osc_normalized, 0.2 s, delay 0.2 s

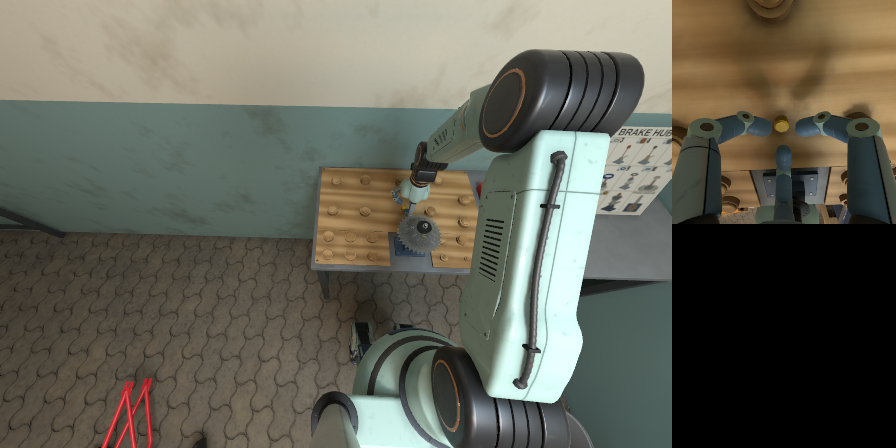R 481 -25 811, 0 0 -100, -55 -83 0, 30, tips 0 -23 132, 20 11 133, -20 11 132. Base. Camera 36 213 1507, 46 2 -89, 4 -100 0

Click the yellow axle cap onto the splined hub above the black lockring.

[0.000, 0.013, -0.032, 0.000, 0.001, 0.014, 0.58, 0.000, 0.000, 0.000, 0.000, 0.000, 0.000, 0.000, 0.000, 0.000, 0.000, 0.000, 0.000]
